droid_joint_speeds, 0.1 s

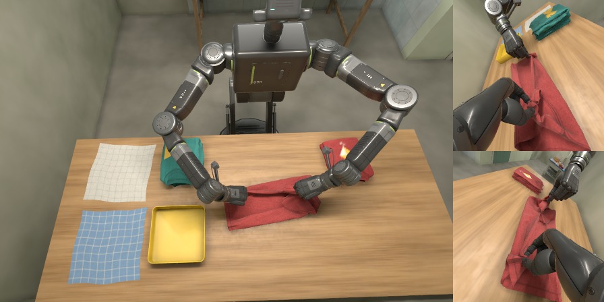R joints 74 37 -76 74 109 -72 -59, 513 -145 48, -11 0 -99, 1 100 0, 0, tips 15 40 124, 17 55 125, 7 44 65, -10 42 58, -21 41 53. L joints 103 38 -115 87 130 -45 -47, 510 114 91, -7 -1 -100, -23 97 0, 0, tips 15 -38 123, 16 -55 125, 7 -45 63, -10 -43 56, -22 -42 51. Torso joints 265. Base. Camera 782 -191 1074, -42 1 -91, 3 100 -1

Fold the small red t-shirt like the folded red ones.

[0.04, -0.39, 0.00, -0.81, 0.24, -0.50, -0.07, 1.00, 0.000, 0.000, 0.000, 0.000, 0.000, 0.000, 0.000, 0.000, 0.000, 0.000, 0.000, 0.000, 0.000, 0.000, 0.000, -0.47, -0.36, 0.29, -1.07, 0.46, -0.69, -0.41, 1.00, 0.000, 0.000, 0.000, 0.000, 0.000, 0.000, 0.000, 0.000, 0.000, 0.000, 0.000, 0.000, 0.000, 0.000, 0.000, 0.000, 0.000, 0.000, 0.00]
